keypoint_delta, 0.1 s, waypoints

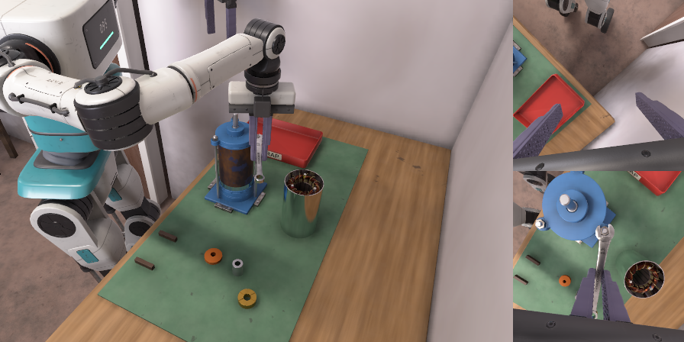R 18 512 655, -1 100 0, 100 1 3, 13. L -100 435 1133, 0 100 0, -50 0 87, 128. Base. Camera 737, 2 65 76, 100 -2 0

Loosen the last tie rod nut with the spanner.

R523499507517500493489500505 L501500501499500500497500499 B500500500
